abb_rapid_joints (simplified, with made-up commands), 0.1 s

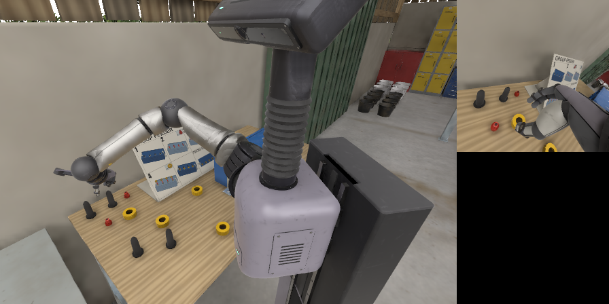R joints 120 48 41 89 73 85 -29, 547 -370 205, 31 -11 -94, -30 -96 2, 40, tips 12 13 105, 20 65 106, 6 66 106, -8 34 56. Torso joints 805. Base. Camera 189 308 713, -12 -86 -50, -99 14 0
MoveAbsJ [119.5,48.2,40.9,89.0,72.9,85.3,-28.5], v10, fine, tool0;
g_MoveTo 39.6;
Set_thumb [12.4,13.1,104.7];
Set_index [20.5,65.1,105.9];
Set_middle [5.7,65.5,105.7];
Set_ring [-8.4,33.7,55.5];
Set_torso [805.0];
Set_base [0.0,0.0,0.0];

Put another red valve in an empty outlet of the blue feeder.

MoveAbsJ [119.8,48.6,40.8,89.4,72.7,85.3,-28.4], v150, fine, tool0;
g_MoveTo 40.1;
Set_thumb [12.5,13.2,104.7];
Set_index [20.4,64.5,105.8];
Set_middle [5.7,65.6,105.7];
Set_ring [-8.4,33.7,55.6];
Set_base [5.3,1.8,1.3];
